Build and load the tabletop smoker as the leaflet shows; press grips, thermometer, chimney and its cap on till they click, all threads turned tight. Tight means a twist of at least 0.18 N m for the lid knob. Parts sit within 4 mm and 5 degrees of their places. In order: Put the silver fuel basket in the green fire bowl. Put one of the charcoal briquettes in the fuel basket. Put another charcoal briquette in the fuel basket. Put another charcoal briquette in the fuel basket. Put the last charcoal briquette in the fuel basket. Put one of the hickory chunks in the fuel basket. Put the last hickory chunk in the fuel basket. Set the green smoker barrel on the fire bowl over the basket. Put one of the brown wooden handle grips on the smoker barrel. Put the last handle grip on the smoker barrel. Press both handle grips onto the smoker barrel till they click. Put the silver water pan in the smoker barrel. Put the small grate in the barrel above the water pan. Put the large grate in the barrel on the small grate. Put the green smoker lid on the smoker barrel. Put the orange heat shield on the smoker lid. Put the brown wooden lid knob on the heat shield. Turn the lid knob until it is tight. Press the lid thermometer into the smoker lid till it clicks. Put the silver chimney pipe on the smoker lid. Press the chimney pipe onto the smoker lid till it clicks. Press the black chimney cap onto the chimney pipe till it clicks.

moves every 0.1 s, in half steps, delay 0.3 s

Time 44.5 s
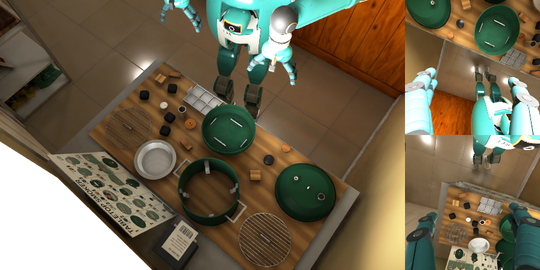C566 R466723467501600500594500466126t500425646i512574647m488574647e416675521 L544721404500600501406500533126t500575645i512426647m488426647e607672444

Lt500502499i500498499m500498499
Lt500509495i500491496m500491496
Lt500518488i500481489m500481489
Lt500524483i500476485m500476485
Lt500520484i500479485m500479485
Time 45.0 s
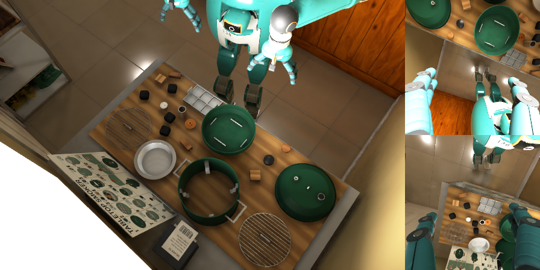C566 R466723467500600500594499466126t500425646i512574647m488574647e416675521 L544720404500600500406500533126t500575645i512426646m488426646e607672444

Li500487490m500487490
Lt500504495
hold
hold
L489510504500502500500t500492507i500509505m500509505
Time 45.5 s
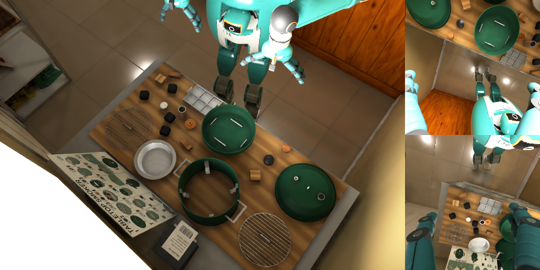C566 R466723467500600500594499466126t500425646i512574647m488574647e416675521 L544720404500600500406500533126t500601627i512400630m488400630e607672444

L474524510500504500500t500498502i500502502m500502502
L456540516500506500500t500487510i500510508m500510508
L443550521500510500500t500496504i500506503m500506503
L434560526500510500500t500496503i500503501m500503501
L429564528500510500500t500498502i500501499m500501499e451506483
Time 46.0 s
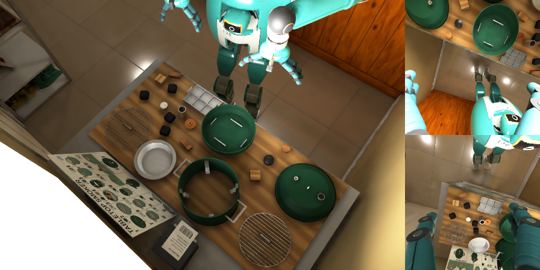C566 R466723467500600500594500466126t500425646i512574647m488574647e416675521 L542722405500600501406500535126t500598629i512403632m488403632e606672443

L426566529500512500500i500502501m500502501e445508485
L426566529499512502500t500486508i500510506m500510506e441510485
L429570528500512500500t500499501i500503502m500503502
L427566527500512500500t500490505i500508504m500508504
L427566527499510502500t500506497i500498499m500498499
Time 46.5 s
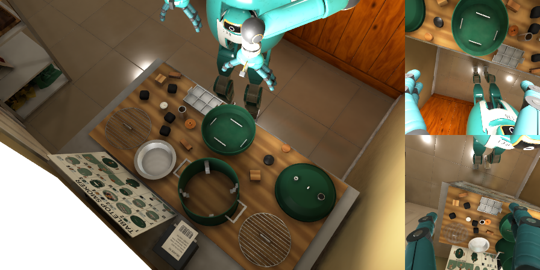C566 R466723467500600499594499466126t500425646i512574647m488574647e416674521 L524738412501600500410500544126t500591635i512407634m488407634e594674439

L427566527499510502500
L427566527499512502500
L427566527500512500500e425530498
L429566528500510500500e425532502
L432562527499510502500e431538503
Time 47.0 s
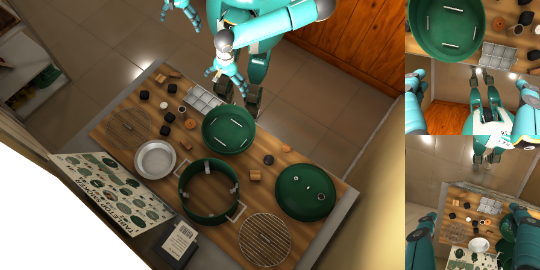C566 R466723467500600500594500466126t500425646i512574647m488574647e416674521 L505757420501600500415501553126t500588637i512412638m488412638e576681435

L443550521499508502500e444534504
L455542518500508500500e454530506
L467534512
L475518509499504502500
L489512506
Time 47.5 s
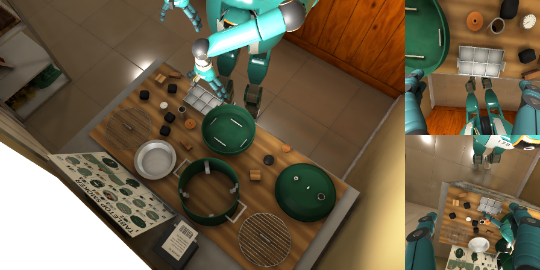C566 R466723467500600499594499466126t500425646i512574647m488574647e416674521 L486774427501600500421500561126t500590636i512411637m488411637e556690435

L497502501
hold
hold
L502526501
L503552503
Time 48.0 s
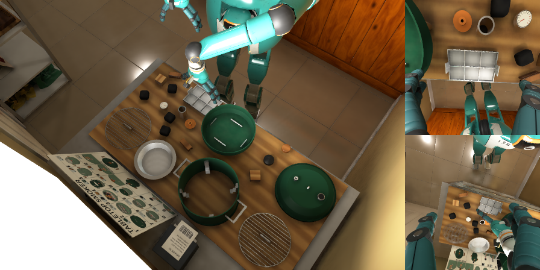C566 R466723467500600500594500466126t500425646i512574647m488574647e416674521 L481779429501600500422500563126t500590636i512411637m488411637e551694436

L504564506
L503560503500498500500
L503556503
L501546503t500494504i500504503m500504503
L500528500i500505504m500505504
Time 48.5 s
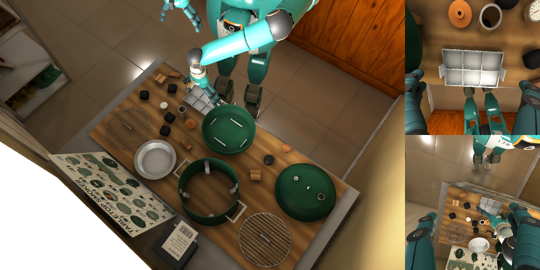C566 R466723467500600500594500466126t500425646i512574647m488574647e416674521 L481789430501600500422500563126t500590636i512411637m488411637e550699434

L501510498t500494504i500505504m500505504
L500502500t500495503i500506504m500506504
Lt500495503i500507504m500507504
Li500507504m500504502
Li500504502m500504502
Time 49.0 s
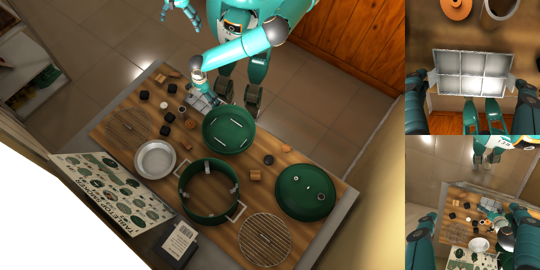C566 R466723467500600500594499466126t500425646i512574647m488574647e416674521 L482798430501600501422500562126t500585640i512415641m488415641e548704433

Lt500491504i500508503m500508503
Lt500484506i500512504m500513505
Lt500483507i500513505m500513505
Lt500483507i500513505m500513505
L501498498
L501476498
L500450500e508466506
L498424499e513452510
L500412500e518452510
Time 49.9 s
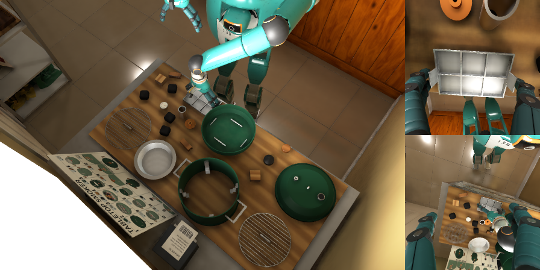C566 R466723467500600500594499466126t500425646i512574647m488574647e416674521 L482797430501600501422500562126t500582641i512419643m488419642e548704433

L503402493e524452510
L512406483e527458507
L524422460e536470498
L540448439e540488487
L549474421e543502481
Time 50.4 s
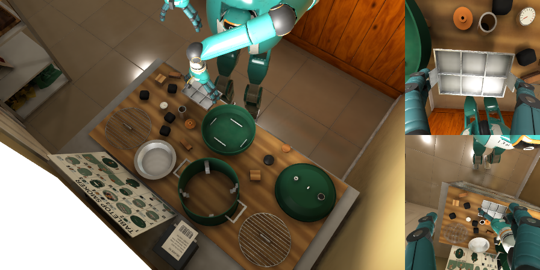C566 R466723467500600500594499466126t500425646i512574647m488574647e416675521 L482778429501600500422500563126t500582641i512419643m488419642e552693435

L553490416e541508481
L554500414e537516479
L554502414e533520479
R500498500 L552500414e529520482
L553508418e522524483
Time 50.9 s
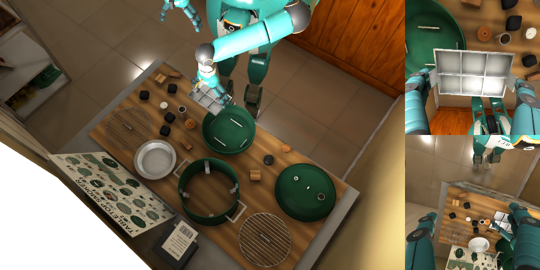C566 R466723467500600499594499466126t500425646i512574647m488574647e416674522 L492765413500600501422500563126t500582641i512419643m488419642e563690433

L545528430e516530483
L535546443
L521558467
L508548486
L501528498
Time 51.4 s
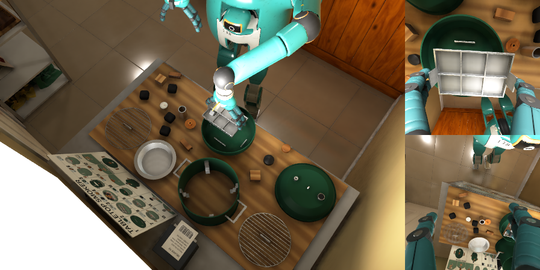C566 R466722467500600499594499466126t500425646i512574647m488574647e416674521 L506768391500600501422499563126t500582641i512419643m488419642e570696428

hold
hold
hold
L500516500
L498532499
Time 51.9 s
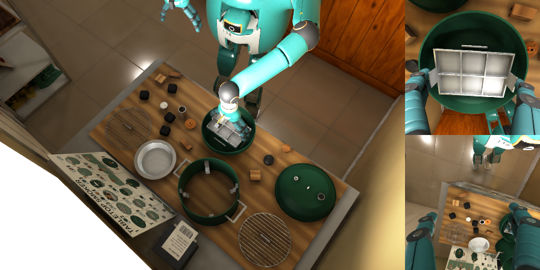C566 R466723467500600500594499466126t500425646i512574647m488574647e416674521 L509778386500600501422500563126t500582641i512419643m488419642e571703425

L498540499
L499534497t500487506i500509504m500509504
L500520500t500496502i500503501m500503501
L500508500t500501500i500499500m500499500
Lt500502499i500498499m500498499
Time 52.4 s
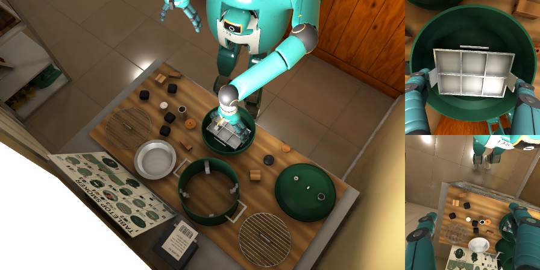C566 R466723467500600500594499466126t500425646i512574647m488574647e416675521 L509784386500600501422500563126t500582641i512419643m488419642e570706425

Lt500503498i500497498m500497498
Lt500503497i500496497m500496497
Lt500503497
hold
R499502497t500504500i500496500m500496500 L500494500
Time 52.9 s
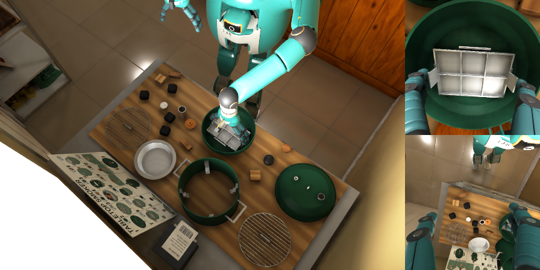C566 R466723467500600500594499466126t500425646i512574647m488574647e416674521 L509787386500600501422500563126t500585640i512417641m488417641e570707424

R496512489500498500500t500512500i500488500m500488500 L500478500i500499499
R490524478500496500500 L501458498
R482540462500492500500t500510499i500489499m500489499 L511448490
R475554446500490500500t500507499i500490499m500490499 L524446475
R473564436500488500500t500506500i500489500m500489500 L539448460
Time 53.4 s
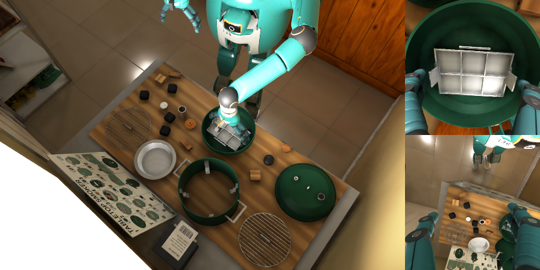C566 R465724466500600500594500466122t500430646i512569647m488569647e416675521 L509785386500600501422500563126t500588637i512413639m488413639e570706424

R473568432498486499500t500506500i500488500m500488500e499524458 L547450451
R470570433498486499500t500506500i500487500m500487500e502524460 L549452452
R470570433500488500500t500508500i500488500m500488500 L542458457501500498500e501494503
R468570432500488500500t500508500i500488500m500488500 L535468465e494496504
R469566430497486501500t500509500i500489500m500489500 L522472475
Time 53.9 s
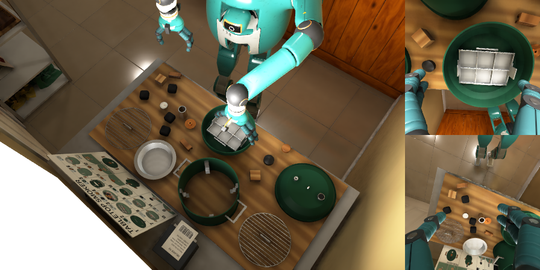C566 R459738451501600500597499475092t500443646i512551647m488551647e415681511 L516771378500600501422500563126t500588637i512413638m488413639e574702425

R468576432497488501500t500509500i500495500m500495500 L514498488
R471570431498488499500t500509500i500496500m500496500 L504498495
R470568433498486499500t500509500
R470570433497486501500t500503500i500496500m500496500
R470568433499488502500t500517497i500485497m500485497 L500500500
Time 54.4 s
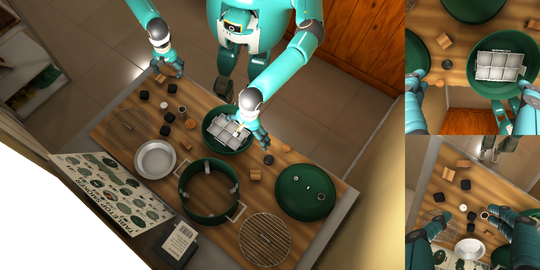C566 R450758433500600500599500487064t500454646i512535647m488535647e417690498 L524763370501600501422500563126t500588637i512413638m488413639e574701425

R471566435500490500500t500502500i500499500m500499500
R476556444498490499500t500517497i500490498m500490498
R481544457497492501500t500497501i500507501m500507501
R487530470497494501500t500497501
R492522479
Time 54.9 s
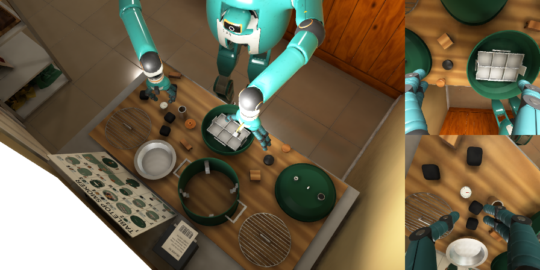C566 R442776414501600501600499499040t500469644i512526645m488526645e422704484 L524763370501600501422500563126t500588637i512413638m488413639e574701425

R494512489499498502500
hold
R500500500500500500500
hold
hold
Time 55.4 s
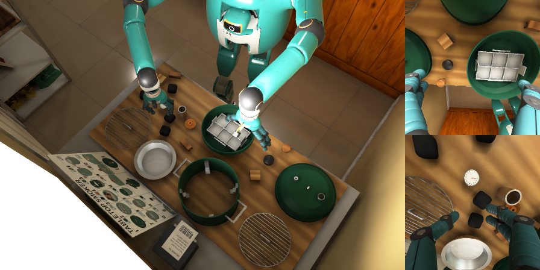C566 R439784406500600500600500504049t500467646i512532646m488532646e426712479 L524763370501600501422500563126t500588637i512413638m488413639e574701425

hold
B501502498
B503506495
B505511492
B506515488
B508519485
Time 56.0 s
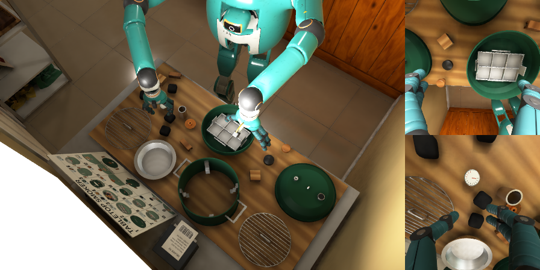C566 R439784406500600499600500504049t500466646i512533646m488533646e426712478 L524763370501600501422500563126t500588637i512413638m488413639e574701425

B510523482
B512526479
B514529476
B515531474
B515533473
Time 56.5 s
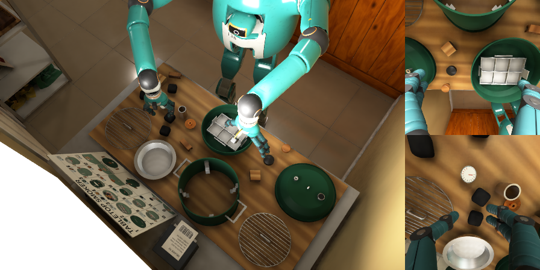C566 R440784404500600499600500498049t500466646i512533646m488533646e430712477 L523763363501600501426500567126t500588637i512413638m488413639e576701416

B516535471
B517537470
B517538470
B517538470
B518537469
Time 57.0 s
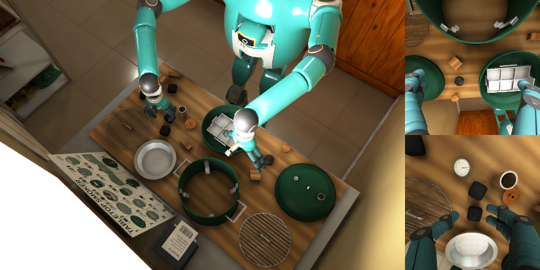C566 R441784401500600499599500488049t500466646i512533646m488533646e439712474 L520763351501600501433500574126t500588637i512413638m488413639e578701399

B517536470
B516535472
B515533473
B514531475
B513528477
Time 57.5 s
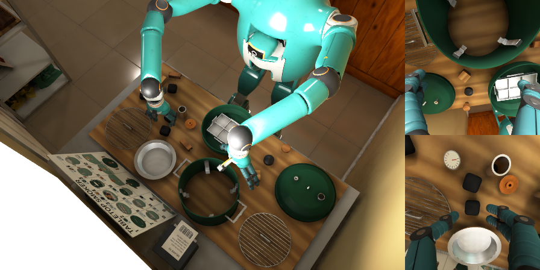C566 R442784396500600499597500477049t500466646i512533646m488533646e449712469 L515763337501600501442500581126t500588637i512413638m488413639e578701379

B512525479
B510521482
B508518486
B506514489
B504510492
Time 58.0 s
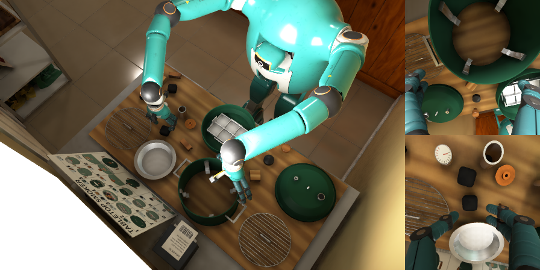C566 R443784392500600499595500468049t500466646i512533646m488533646e456712465 L510763328501600501449500586126t500588637i512413638m488413639e576701363

B502505496
hold
hold
hold
hold
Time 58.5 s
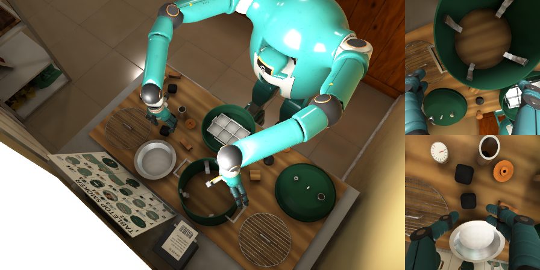C566 R443784390500600500594500465049t500466646i512533646m488533646e459712462 L508763324501600501452500588126t500588637i512413638m488413639e575701356

hold
R497518503
R493536506
R493546506
R494544504
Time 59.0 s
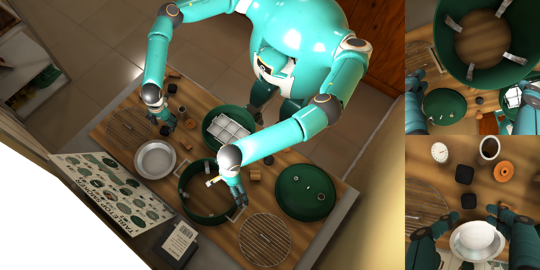C566 R443784391500600499594500465049t500466646i512533646m488533646e459712462 L508763324501600501452500588126t500588637i512413638m488413639e575701356

R497542503
R497534501t500504500i500496500m500496500
R499520502t500505500
R500508500t500505500i500496500m500496500
R500504500t500505500i500496500m500496500
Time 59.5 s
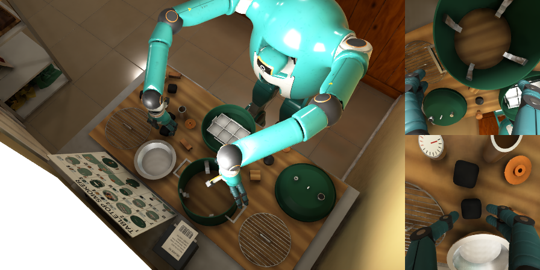C566 R441796392500600500594500465049t500466646i512533646m488533646e458718462 L508763324501600501452500588126t500588637i512413638m488413639e575701356

R500502500t500505500i500496500m500496500
Rt500502500i500496500m500496500
Rt500503499i500499500m500499500
Rt500508498i500495499m500495499
Rt500513496i500492498m500492498
R500496500t500514496i500490498m500491498
R504476500500498500500t500514496i500489498m500489498
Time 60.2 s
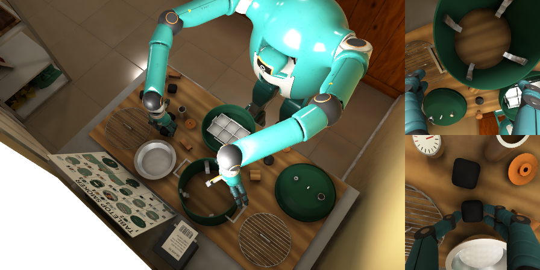C566 R441798392500600499594500465038t500472646i512527647m488527647e458720462 L508763324501600501452500588126t500588637i512413638m488413639e575701356

R512452498500492500500e503466503
R528434497500476500500i500489497
R545428497502460501500
R554430495502452501500
R557432494500450500500
